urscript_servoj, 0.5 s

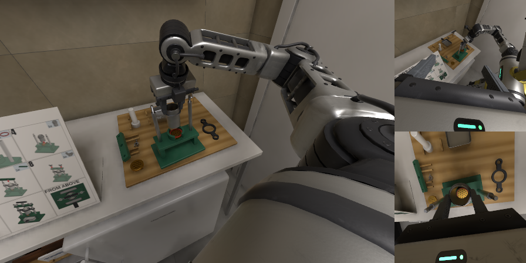R joints 87 61 -75 118 -104 94 67, 449 -259 209, 34 -7 -94, -21 -98 0, 46. L joints 107 60 -42 92 -48 93 -12, 356 214 558, 25 -83 -49, -96 -29 0, 110. Torso joints 472. Base. Head -42 43. Camera 101 -56 471, 54 -49 -68, -67 -74 0
servoj([1.5211, 1.0602, -1.3023, 2.0681, -1.8203, 1.6468, 1.1721]) # right
rq_move(149) # right
servoj([1.8657, 1.0496, -0.7395, 1.5985, -0.8316, 1.6186, -0.2106]) # left
rq_move(0) # left
set_torso([0.472])
set_base([0.000, 0.000, 0.0000])
set_head([-0.7320, 0.7496])

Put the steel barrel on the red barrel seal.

servoj([1.4911, 1.0782, -1.3112, 2.1160, -1.8367, 1.6300, 1.2148]) # right
rq_move(173) # right
servoj([1.8656, 1.0506, -0.7391, 1.6000, -0.8315, 1.6182, -0.2101]) # left
set_base([0.000, 0.000, -0.0003])
